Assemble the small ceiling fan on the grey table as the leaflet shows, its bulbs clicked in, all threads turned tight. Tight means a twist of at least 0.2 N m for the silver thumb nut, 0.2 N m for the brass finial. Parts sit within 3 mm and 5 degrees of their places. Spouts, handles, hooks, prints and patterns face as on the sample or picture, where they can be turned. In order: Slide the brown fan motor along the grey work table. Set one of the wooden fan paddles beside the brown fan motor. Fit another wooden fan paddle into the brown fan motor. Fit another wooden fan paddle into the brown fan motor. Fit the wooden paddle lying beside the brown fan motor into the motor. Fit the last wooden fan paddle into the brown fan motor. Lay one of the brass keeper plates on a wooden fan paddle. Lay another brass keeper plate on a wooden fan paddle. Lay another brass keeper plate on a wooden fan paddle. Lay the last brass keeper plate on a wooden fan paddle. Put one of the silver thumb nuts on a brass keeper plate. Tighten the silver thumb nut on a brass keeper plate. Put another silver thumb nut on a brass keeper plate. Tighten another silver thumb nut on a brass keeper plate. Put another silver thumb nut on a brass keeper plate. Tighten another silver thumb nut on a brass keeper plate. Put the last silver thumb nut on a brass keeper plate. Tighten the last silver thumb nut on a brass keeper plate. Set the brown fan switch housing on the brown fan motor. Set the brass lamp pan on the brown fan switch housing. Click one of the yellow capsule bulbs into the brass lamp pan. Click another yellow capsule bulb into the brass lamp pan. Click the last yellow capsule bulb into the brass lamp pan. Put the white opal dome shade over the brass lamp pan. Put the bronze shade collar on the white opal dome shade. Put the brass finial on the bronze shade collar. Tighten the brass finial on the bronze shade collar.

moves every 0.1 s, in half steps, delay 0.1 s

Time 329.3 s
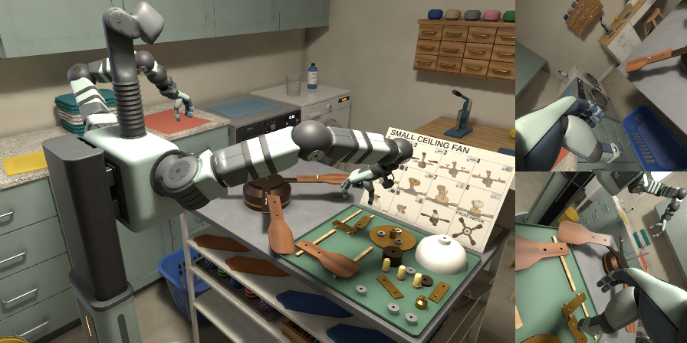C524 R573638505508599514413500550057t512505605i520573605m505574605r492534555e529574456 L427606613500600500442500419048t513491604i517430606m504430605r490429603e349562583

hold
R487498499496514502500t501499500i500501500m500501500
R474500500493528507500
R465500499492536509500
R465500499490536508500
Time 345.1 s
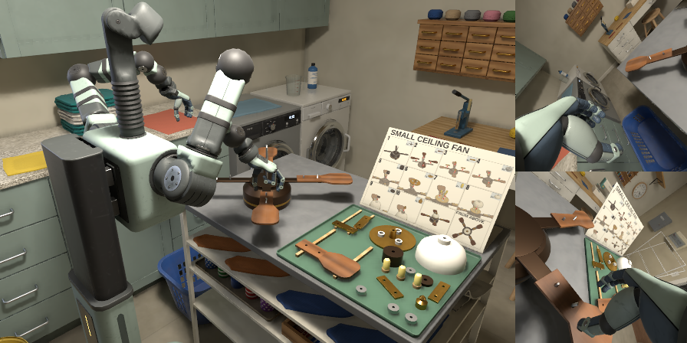C524 R506638524502600494600498499057t513505605i520574605m505574605r492534555e486539488 L427606614500600500442500419048t513491604i517430606m504430605r490429603e349562583

B491502499
B477506498
B466509497
B466509497
B476506498
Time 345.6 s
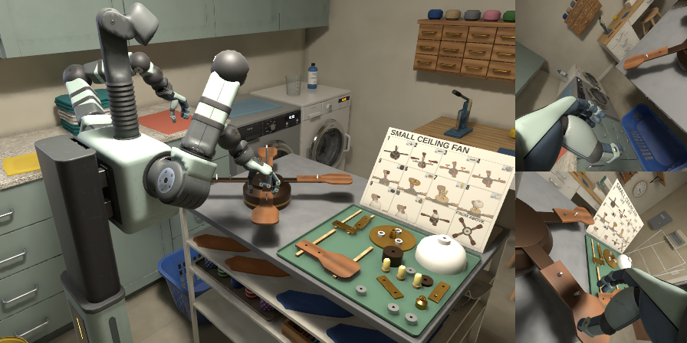C524 R500639520501600494600498499057t513505605i520574605m505574605r492534555e479539483 L421607610500600500441500419048t513491604i517430606m504430605r490429603e342562579

hold
hold
hold
hold
hold
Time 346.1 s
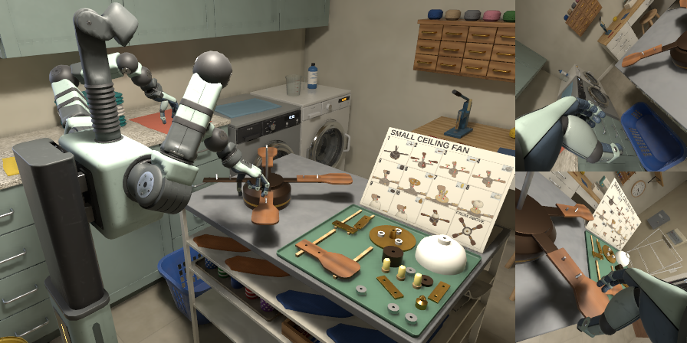C524 R494639516502600494600498498057t513505605i520574605m505574605r492534555e474539480 L417607607500600500441500419048t513491604i517430606m504430605r490429603e338561576

hold
hold
hold
hold
hold
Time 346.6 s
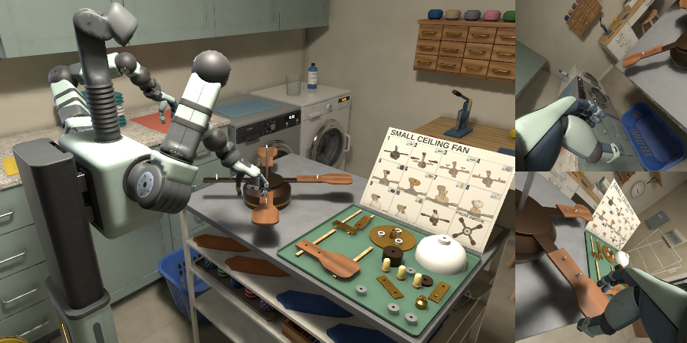C524 R493638516502600494600498498057t513505605i520574605m505574605r492534555e474539480 L415606606501600500441500419048t513491604i517430606m504430605r490429603e337562576

R510502488500514500500t500499500i500501500m500501500
R520504480501530498500
R528506478503536499500
R533508478503538499500
R534508476500540500500
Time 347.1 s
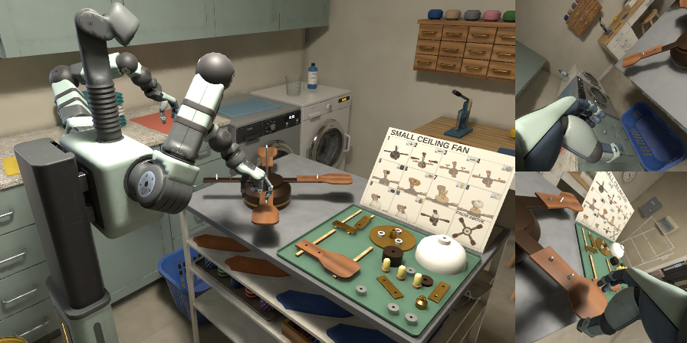C524 R497639513501600495598498482058t512504605i520574605m505575605r492534555e476541482 L415606606500600500441500419048t513491604i517430606m504430605r490429603e337562576

R532508475500538500500
R529506476503538499500
R529508476503538499500
R532508475501538498500e509510508
R532508475500538500500e504510509
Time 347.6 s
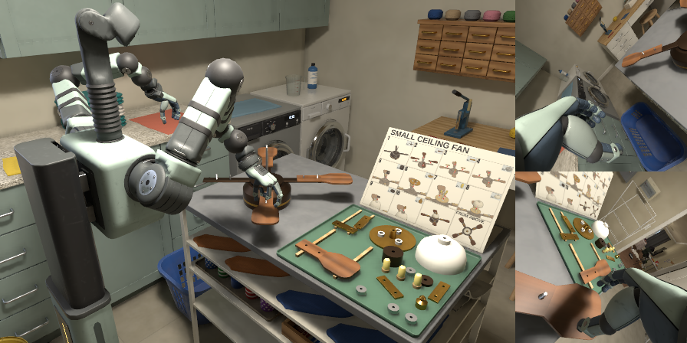C524 R506642508500600496586498449058t512504605i520575605m505575605r492534555e481544483 L415606606500600500441500419048t513491604i517430606m504430605r490429603e337562576

R531506477500538500500e510512506
R531506477503538499500
R531508477503536499500
R529508476501538498500
R529508476500538500500
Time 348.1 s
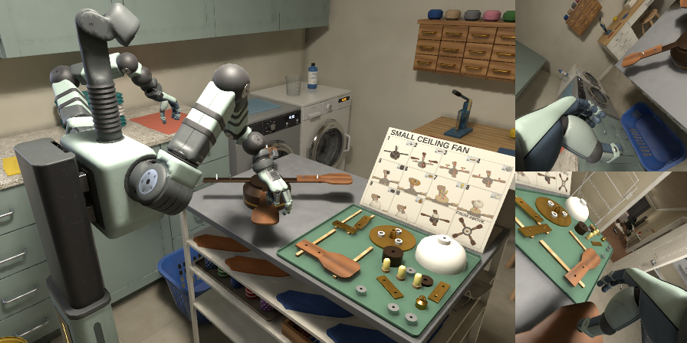C524 R514644503498600497563499422058t512504605i520575605m505575605r492534555e484548484 L415606606500600500441500419048t513491604i517430606m504430605r490429603e337562576

R529508476502538501500e511514509
R532508475503538499500
R531506477501536498500
R531506477501538498500
R531508477501538498500
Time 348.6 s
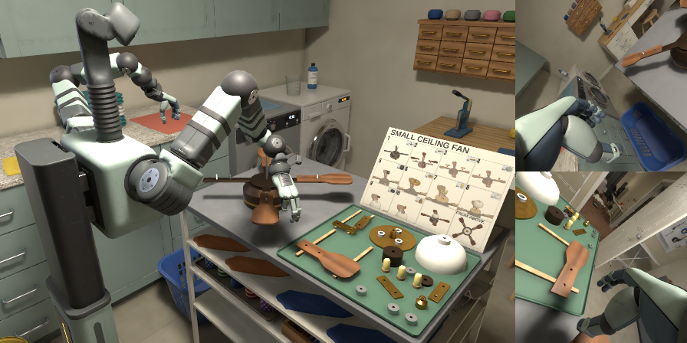C524 R522646497498600498532499405058t512504605i520575605m505575605r492534555e489552485 L415606606500600500441500419048t513491604i517430606m504430605r490429603e337562576

R532508475501538498500
R529508476500536500500e515524510
R529506476500536500500e510524514
R528506478501536498500e515526510
R529508476501538498500
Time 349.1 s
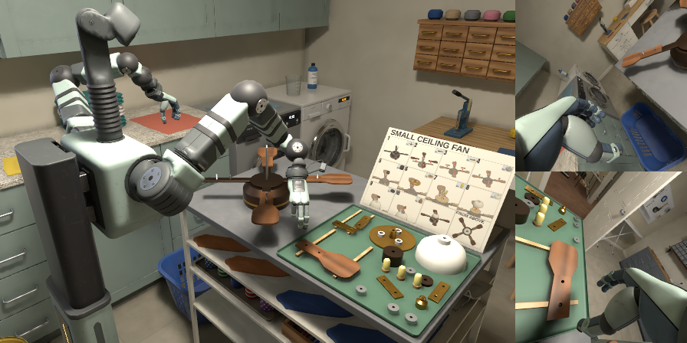C524 R530648492498600499498499400058t512504605i520575605m505575605r492534555e494558485 L416606606500600500441500419048t513491604i517430606m504430605r490429603e337562576

R531508477501538498500
R532508475501538498500
R529508476501538498500
R526510478500538500500e514536511
R523514482498538499500
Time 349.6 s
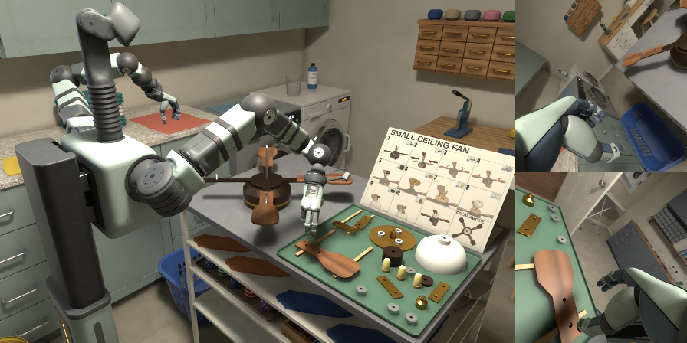C524 R539650487499600500464500407058t512504605i520575605m505575605r492534555e500566485 L416606606500600500441500419048t513491604i517430606m504430605r490429603e337562576

R519518486499536497500
R512522489501536498500
R508526491501536498500
R503526492500530500500
R500516496500518500500
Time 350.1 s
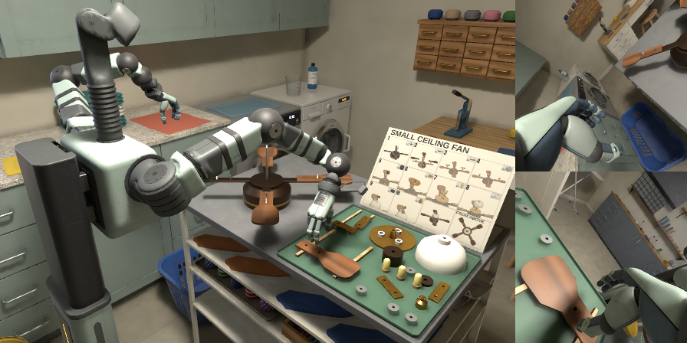C524 R543656484500600500435500424058t512504605i520575605m505575605r492534555e505576486 L416606606500600500441500419048t513491604i517430606m504430605r490429603e337562576

hold
R497500498
hold
hold
hold
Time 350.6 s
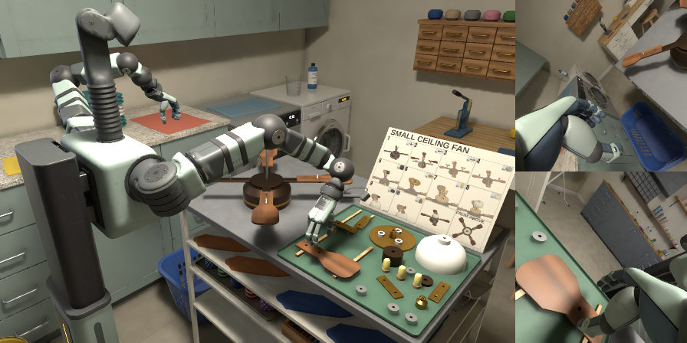C524 R543658483500600500429500430058t512504605i520575605m505575605r492534555e506579486 L416606606500600500441500419048t513491604i517430606m504430605r490429603e337562576

hold
hold
R496500500
hold
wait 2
R497518498500502500500
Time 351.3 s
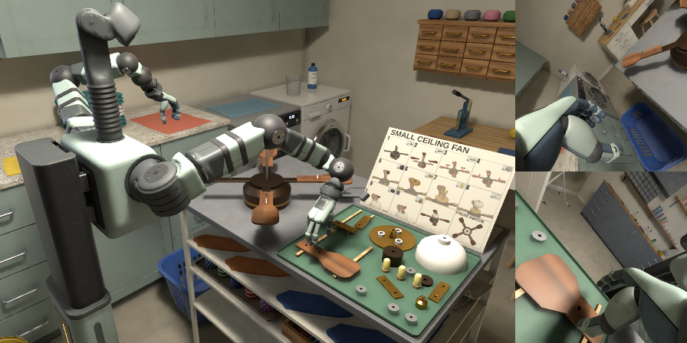C524 R543658484500600499429500430058t512504605i520575605m505575605r492534555e506579486 L416606606500600500441500419048t513491604i517430606m504430605r490429603e337562576

R496538500
R497548501500502500500
R499544502
R497536501
R497526498
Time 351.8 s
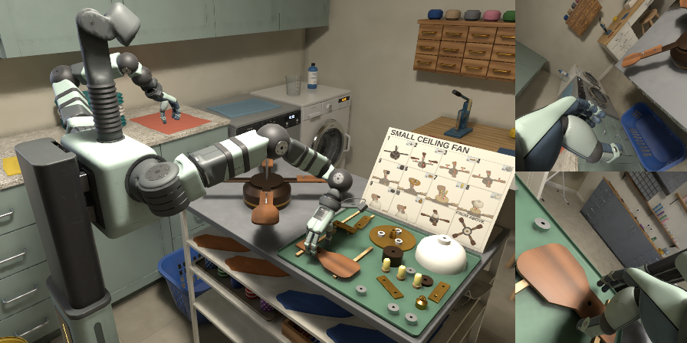C524 R543668484500600499428500431058t512504605i520575605m505575605r492534555e508585485 L416606606500600500441500419048t513491604i517430606m504430605r490429603e337562576

R497514498
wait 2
Rt500502500i500499500m500498500
Rt500505500i500496500m500495500
hold
Rt500505500i500496500m500495500
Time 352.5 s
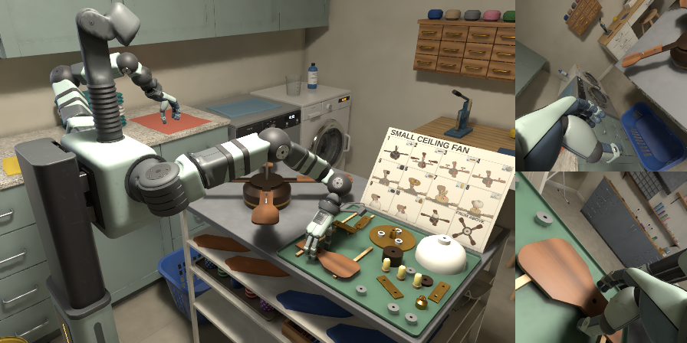C524 R543671484500600499428500431055t513505605i520573605m505573605r492534555e509588485 L416606606500600500441500419048t513491604i517430606m504430605r490429603e337562576

R498500496t500504500i500495500m500495500
Rt500504500i500495500m500495500
Rt500504500i500495500m500495500
Rt500504500i500495500m500495500
Rt500499500i500495500m500500499
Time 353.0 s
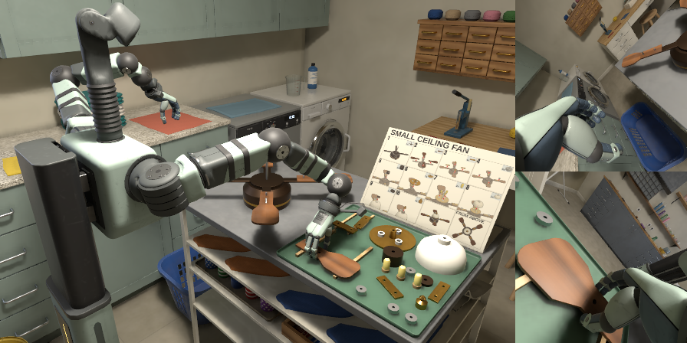C524 R543671484500600499428500431042t513511605i520566606m505565606r492534555e509587485 L416606606500600500441500419048t513491604i517430606m504430605r490429603e337562576

Rt500504499i500498499m500498499
Rt501514498i499495499m500494498r500500498
Rt502523496i499492499m500490498
Rt502522496i499491499r500500497
Rt501522495i499489498m500488497
Ri499488498r500500498
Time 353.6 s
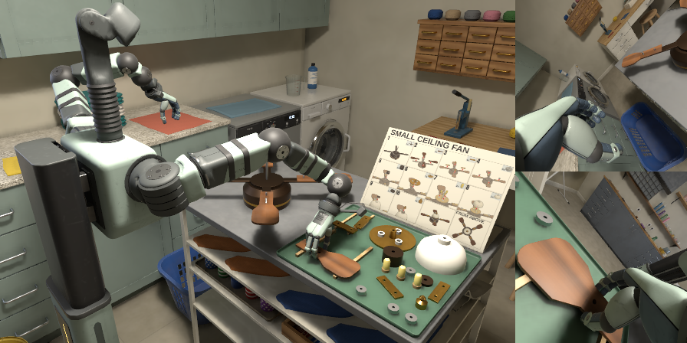C524 R543671484500600499428500431039t513513604i520565605m505564605r492534553e509587485 L416606606500600500441500419048t513491604i517430606m504430605r490429603e337562576

Rr500500498
Rr500500498
R498496499
R498486499r500500498
R499474497500494500500
R498464496500480500500t502521495i499489498m499489497r500501498
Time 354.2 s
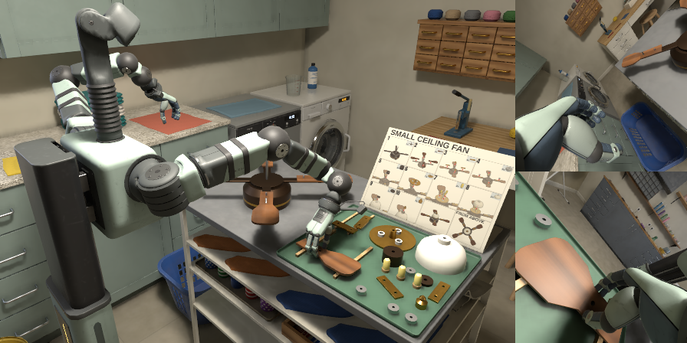C524 R543669484500600500428500430033t512516604i520562605m506562605r492534549e509586485 L415606606500600500441500419048t513491604i517430606m504430605r490429603e337562576

R497452498500468500500
R496446500500462500500
R496448500498460499500
R492452502498460499500i499491498m500491498r500501499
R490456505498462499500
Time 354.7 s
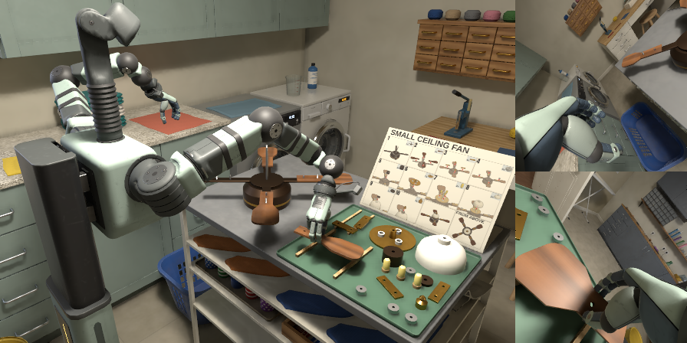C524 R542656485501600499453500412033t512515604i520561605m505561604r492535548e504574486 L415606606500600500441500419048t513491604i517430606m504430605r490429603e337562576

R485462512500460500500
R480470516500460500500
R473476523500460500500
R468480527501462498500
R465484532501462498500
